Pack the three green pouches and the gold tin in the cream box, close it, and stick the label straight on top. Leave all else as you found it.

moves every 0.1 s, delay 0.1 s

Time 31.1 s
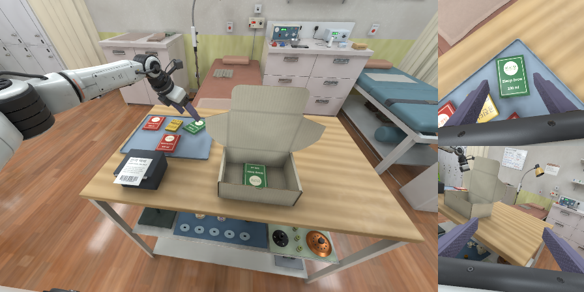C542 R622582259461507592591487540128e584594162 L469599401531587539578500438088e414537308 E511543

L503511504
L506523508
L508527509
L507523508
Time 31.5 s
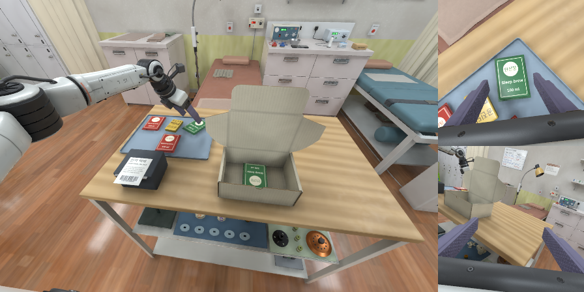C542 R622582259461507592591487540128e584594162 L470604403531587539578500438088e417540309 E511543

L506518507
L504515506
L504513505
L503512504
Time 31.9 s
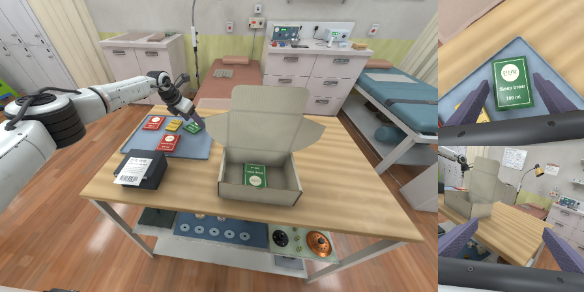C542 R622582259461507592591487540128e584594162 L472613406531587539578500438088e424545310 E511543

L502507502
L501503501
hold
L500500500500500500481
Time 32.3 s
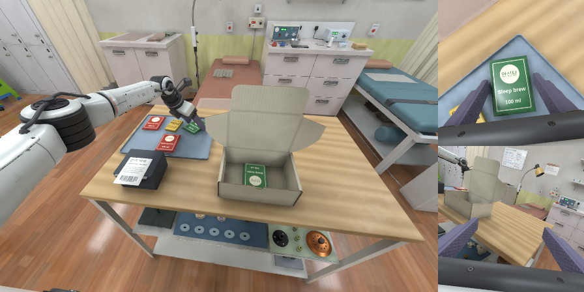C542 R622582259461507592591487540128e584594162 L473616407531587539578500438088e427547311 E511543

hold
hold
hold
hold
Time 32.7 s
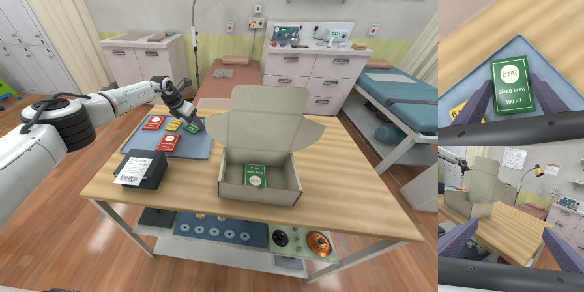C542 R622582259461507592591487540128e584594162 L473616407531587539578500438074e427547311 E511543

hold
L500484498
L499469495500500500496
L498462486500499500500
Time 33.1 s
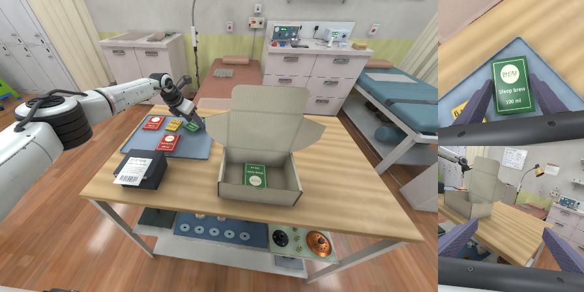C543 R622582259461507592591487540128e584594162 L474612406531587539578500438072e426546310 E511543

L498465475500498500500
L495474463500496500500
L494484454499495500500
L495490449499494499500e460482479
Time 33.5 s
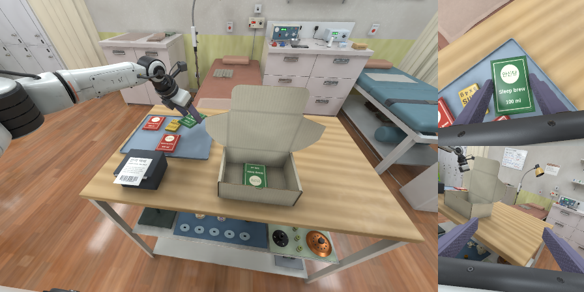C542 R622582259461507592591487540128e584594162 L472599394529586541581501442072e411536306 E511543

L495491447499494499500
L495492446499494500500
L495492447499494500500
L495492447499494500500
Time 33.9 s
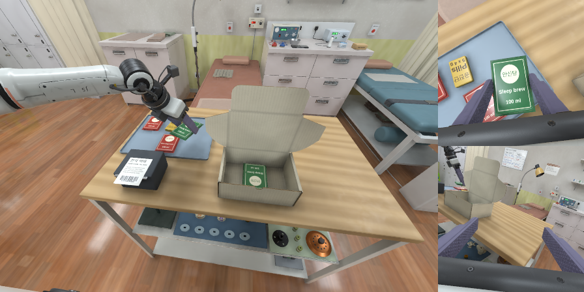C542 R622582259461507592591487540128e584594162 L470595370525586544586500449072e394530297 E511543

L495491447499494500500
L499491448499494500500e486493485
L505492449499493500500
L516493453499492501500
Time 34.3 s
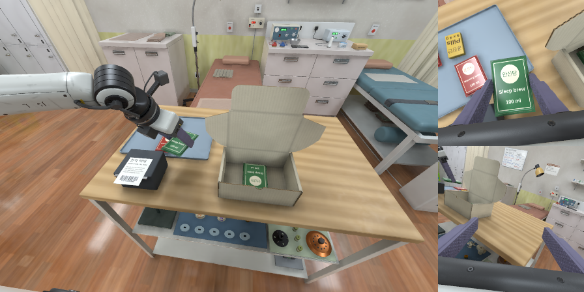C542 R622582259461507592591487540128e584594162 L469591347522586546591500458072e385528288 E511543

L528494459499491501500
L541495471499491500500
L548497482499492500500e554482533
L552499491499493500500e561484530
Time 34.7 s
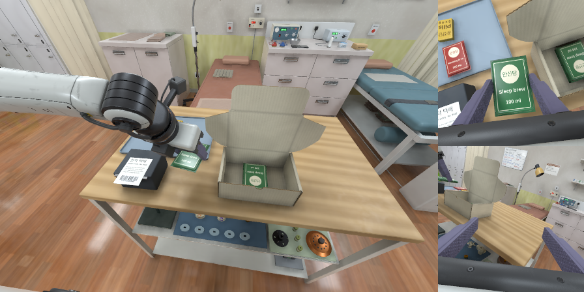C542 R622582259461507592591487540128e584594162 L483588332515587548596500471072e395523295 E511543

L553500498500494500500e562490525
L554500501500494499500e561495519
L553500502501494499500e560497513
L553501501501495499500e558501508
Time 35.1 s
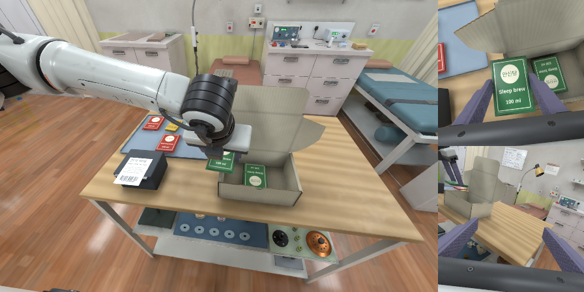C542 R622582259461507592591487540128e584594162 L506588331509587549598500481072e423518307 E511543

L552503500500496499500e557503503
L545505498500497499500
L534506498
L519504499
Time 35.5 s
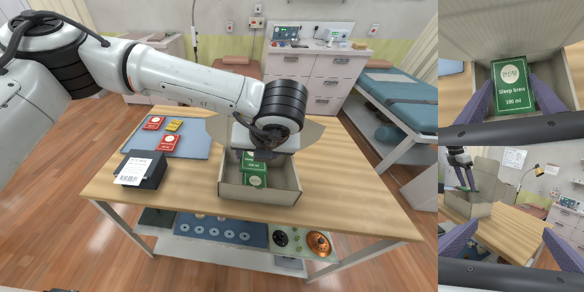C542 R622582259461507592591487540128e584594162 L527590330506587549599500487072e447518309 E511543

L506502500
hold
hold
L500515501
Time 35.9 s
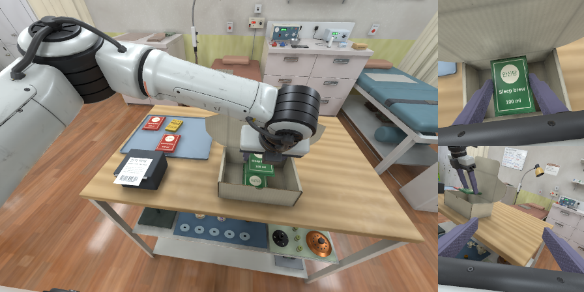C542 R622582259461507592591487540128e584594162 L530591330507587549599499486072e452520308 E511543

L501531503
L501535504
L500529503
L500523501
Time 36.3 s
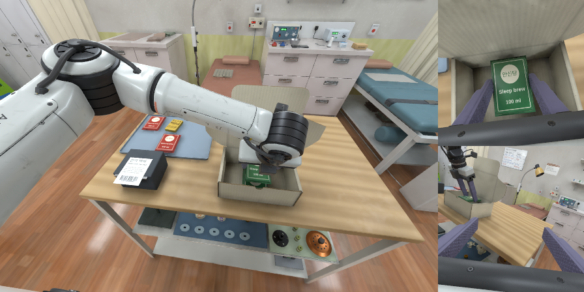C542 R622582259461507592591487540128e584594162 L530603332507587549599500486072e453525309 E511543

L500517500
L500508500
L500502500
hold
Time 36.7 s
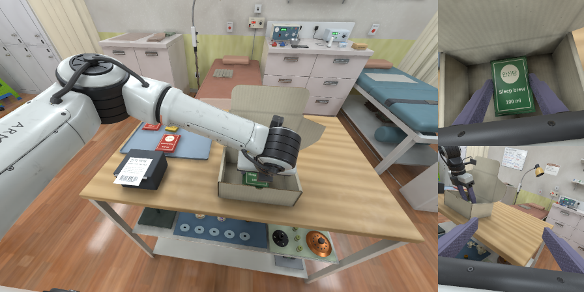C542 R622582259461507592591487540128e584594162 L530609332507587549599500486072e454530310 E511543

hold
L500500500500500500516
hold
hold
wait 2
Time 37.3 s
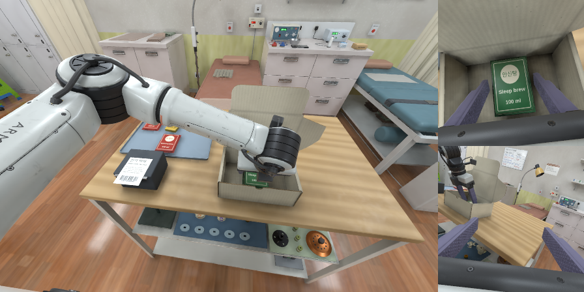C542 R622582259461507592591487540128e584594162 L530609332507587549599499486088e454530310 E511543

hold
L500490498
L499474496e499482497
L494462495500500500481
L484457495
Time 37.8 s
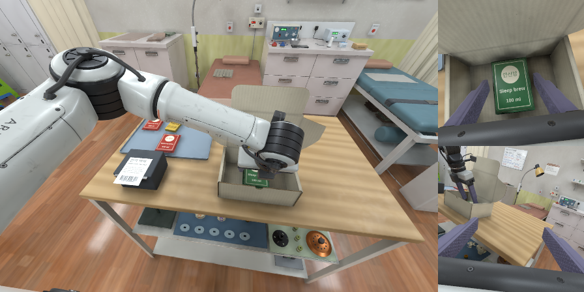C542 R622582259461507592591487540128e584594162 L530604331507587550599500486088e453526309 E511543

L470466497499501501500
L456482500
L447494504500501500500
L445498506500502500500
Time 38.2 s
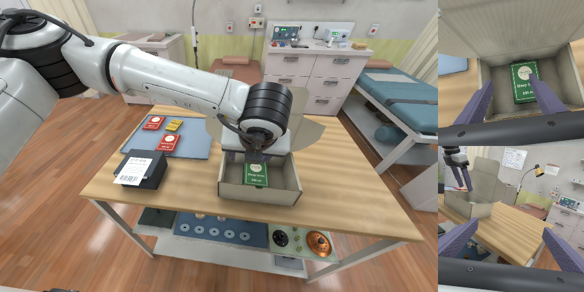C542 R622582259461507592591487540128e584594162 L517590330508587549599500485069e439518309 E511543

L446500509499502501500e442500489
L447501515499502501500
L450502521499502501500
L453503527
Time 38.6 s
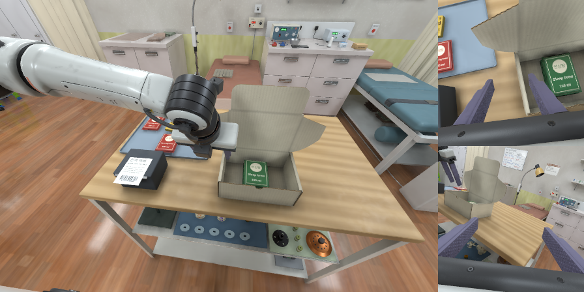C542 R622582259461507592591487540128e584594162 L494589334510587549598500481069e413519304 E511543

L458504533499501501500
L462505539499502500500e471509484
L466507543500502500500e480507488
L470507546500502501500
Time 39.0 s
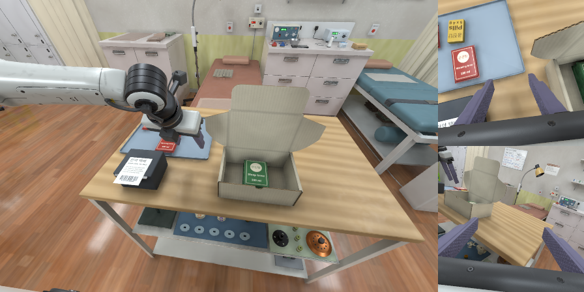C542 R622582259461507592591487540128e584594162 L475591348511588547598500479069e396524296 E511543

L473507547500502501500
L475507548500502500500
L474507547500502500500
L475507548
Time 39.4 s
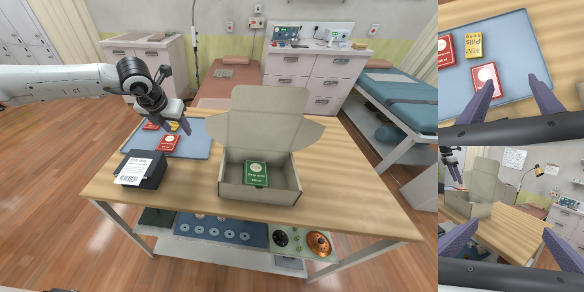C542 R622582259461507592591487540128e584594162 L462594369512588546597500476069e393528295 E511543

L475506548501502500500
L475506548
L477506544500502500500
L482505536
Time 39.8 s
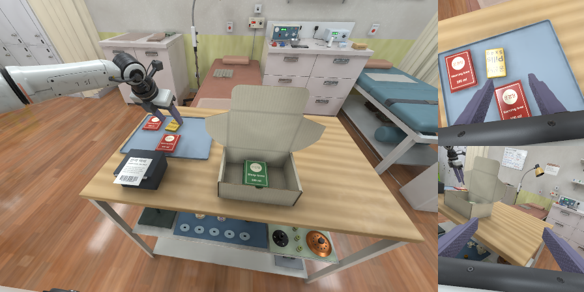C542 R622582259461507592591487540128e584594162 L450597390513588545596500473069e398532299 E511543

L489503524
L496501510
L500500502
hold
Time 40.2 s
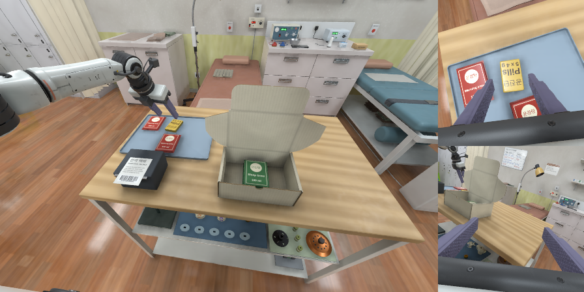C542 R622582259461507592591487540128e584594162 L445599401514589544596499472069e404535303 E511543

hold
hold
L502511505
L504523510
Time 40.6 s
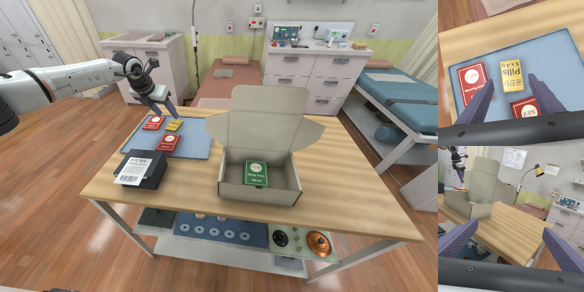C542 R622582259461507592591487540128e584594162 L445599401513588545596500472069e403535303 E511543

L504527510
L503523509
L502519507
L502516506
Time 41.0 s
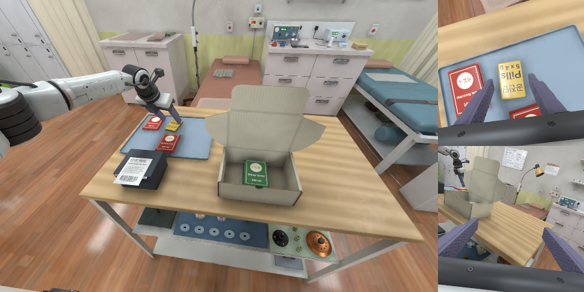C542 R622582259461507592591487540128e584594162 L446609405513588545596500472069e409540306 E511543

L502514506
L502512505
L501507503
hold
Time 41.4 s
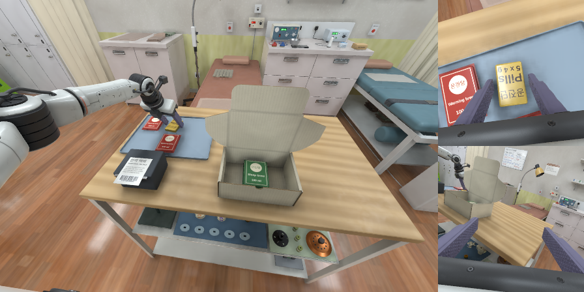C542 R622582259461507592591487540128e584594162 L447616407513588545596500472069e413544307 E511543

hold
L500500500500500500483
hold
hold
hold
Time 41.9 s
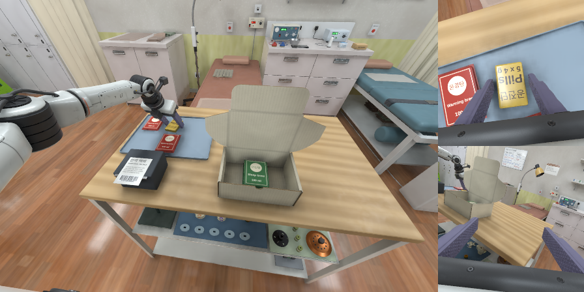C542 R622582259461507592591487540128e584594162 L447616408514588545596500472069e414544307 E511543

hold
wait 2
L499500500500500500496
hold
L500500500
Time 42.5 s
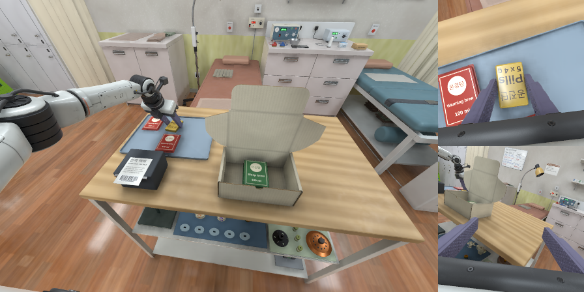C542 R622582259461507592591487540128e584594162 L447616408514588545596500472055e414544307 E511543

hold
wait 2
L501485498
Re500500500 L502469495e491480497
L504462487500499500500
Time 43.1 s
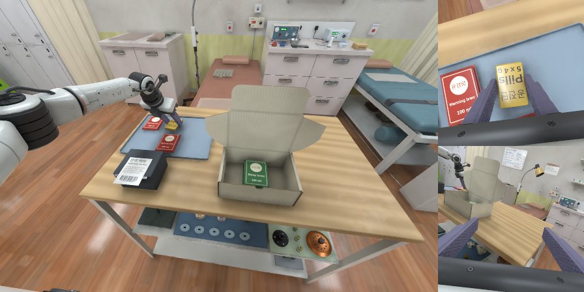C543 R622582259461507592591487540128e584594162 L447612407513588545596500472055e413543307 E511543

L507466476
L512476464500499500500
L516484454500499500500
L517490450499499500500
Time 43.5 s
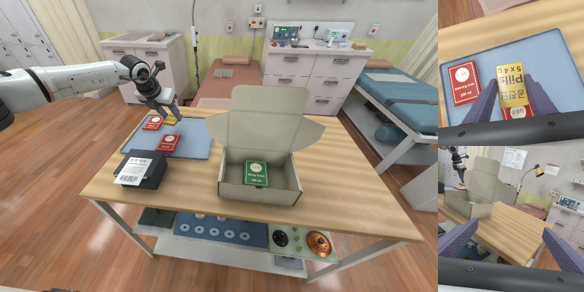C542 R622582259461507592591487540128e584594162 L451599395512588546597500474055e403533303 E511543

L517492450499498500500
L517493450499498500500
L517492450499498500500e488490489
L517492450
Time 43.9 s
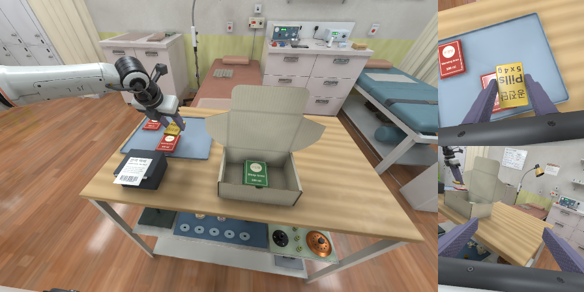C542 R622582259461507592591487540128e584594162 L459595373511588547597500476055e393529296 E511543

L518493450499499500500
L520493450499498500500
L523492452499498500500
L529493456499498500500e515488509
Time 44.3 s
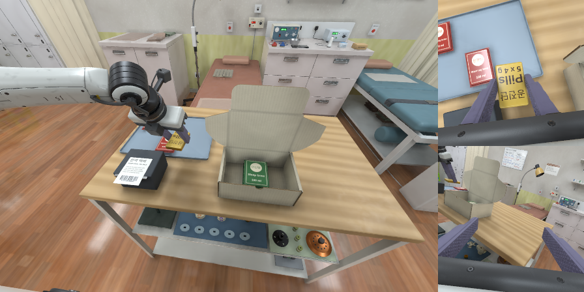C542 R622582259461507592591487540128e584594162 L467591351510588547598500479055e390525293 E511543

L535494461e526485515
L542496468499498500500e537484520
L547497475499498500500
L551497484
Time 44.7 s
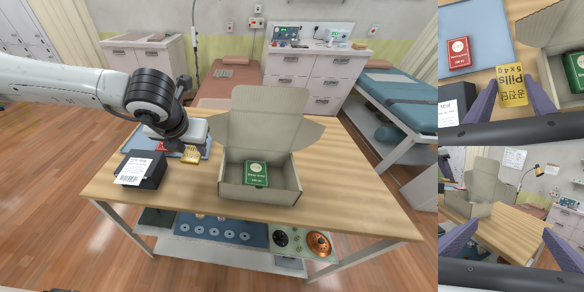C542 R622582259461507592591487540128e584594162 L483589335508588546598500482055e401519298 E511543

L553498491500499500500
L553499496500498499500
L553500499500498499500
L553501500e555498505
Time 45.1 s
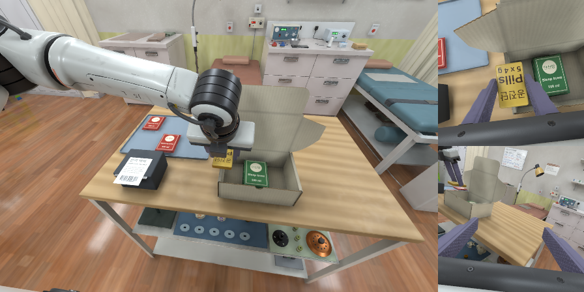C542 R622582259461507592591487540128e584594162 L506588331507589546599500485055e425517307 E511543

L552502499501499499500
L544505498
L533507497
L518504499
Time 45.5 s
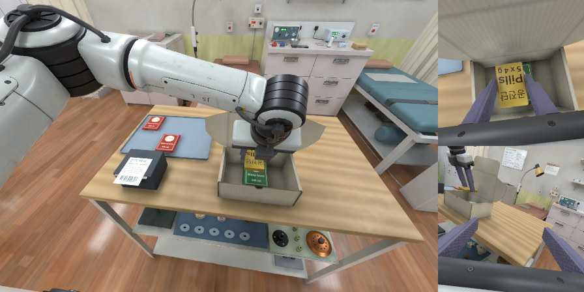C542 R622582259461507592591487540128e584594162 L527590330506588547599500487055e448517308 E511543

L505501500
hold
L499500500
L500502500
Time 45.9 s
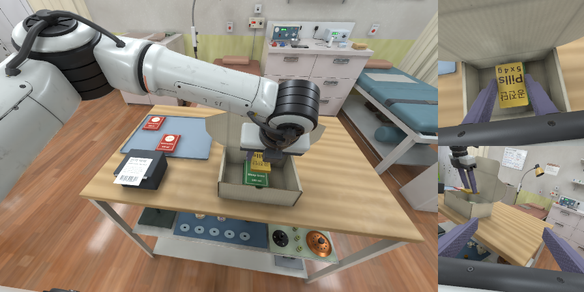C542 R622582259461507592591487540128e584594162 L530591330507588547599500486055e452518308 E511543

L500513502
L500525504
L500527504
L500523502500500500500
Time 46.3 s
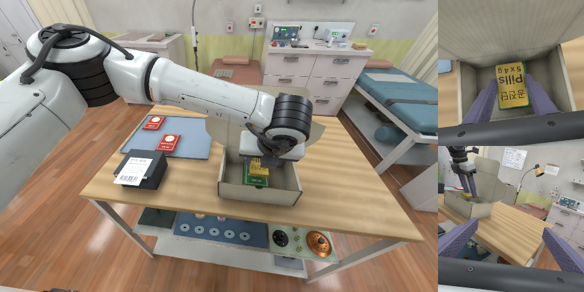C542 R622582259461507592591487540128e584594162 L530598331507588547599500486055e453521308 E511543

L500518501
L500514500
L501507500
hold
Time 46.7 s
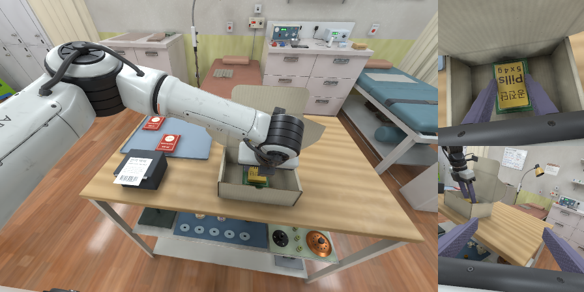C542 R622582259461507592591487540128e584594162 L530606332507588547599500486055e454526309 E511543

L500500500
hold
R499499502500500500460 L499500500500500500513
R491496514500500500460
R482493527500500500460 L500497500
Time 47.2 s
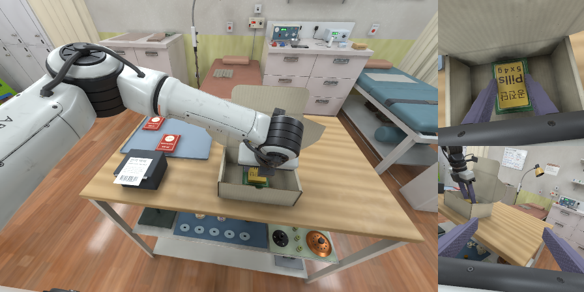C542 R622582260461507592591487540128e584594162 L530606332507588547599500486055e454526309 E511543

R475492537 L499485498
R472491543500500500460 L497471496499502501468
R471490545500500500460 L491465496498507502500
R471490545500500500460 L485467497497513504500
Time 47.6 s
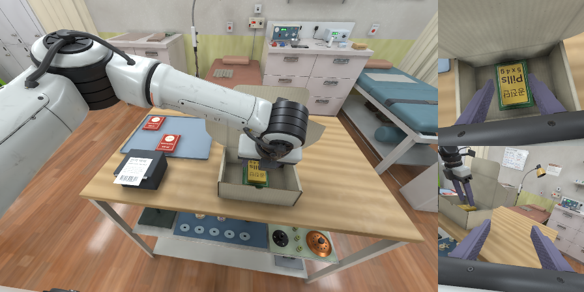C542 R611578277460507592591487540069e585596165 L529597331507589546599501484068e452523309 E511543

R470490545500500499475 L482473499497516504500
R470490545499500499500 L481479501496516505500e471488498
R471489544498499498500 L480482501496516505500e473490497
R471487544498499497500 L480482501496517505500
